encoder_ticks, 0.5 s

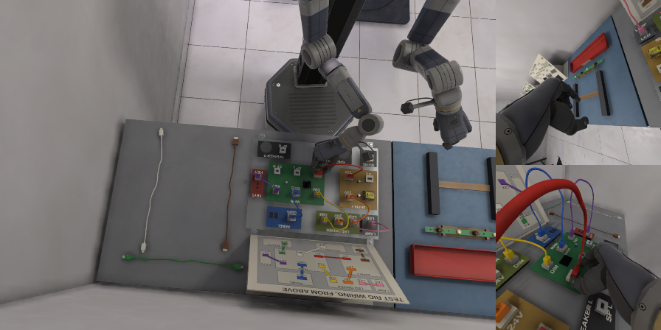R joints -35 29 8 60 -55 -89 128, 556 -132 46, 46 -11 -88, -3 -99 11, 5, tips 17 33 123, 15 62 126, 7 45 63, -10 43 56, -22 42 51. L joints -18 33 2 102 -37 -105 7, 503 202 229, -10 33 -94, -95 -30 0, 22, tips 15 -21 124, 15 -73 125, 6 -43 74, -10 -40 66, -21 -40 59. Torso joints 649. Base. Camera 812 -399 1206, -24 2 -97, 4 100 1
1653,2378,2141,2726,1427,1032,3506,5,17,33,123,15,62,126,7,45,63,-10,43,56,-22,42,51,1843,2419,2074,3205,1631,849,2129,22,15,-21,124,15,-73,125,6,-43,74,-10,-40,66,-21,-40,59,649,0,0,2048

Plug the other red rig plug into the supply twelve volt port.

1659,2382,2143,2699,1433,1049,3515,0,18,60,112,21,30,112,7,45,62,-10,43,56,-22,42,51,1844,2421,2074,3203,1631,849,2128,22,15,-21,124,15,-74,125,6,-43,74,-10,-41,66,-21,-39,59,648,0,0,2048
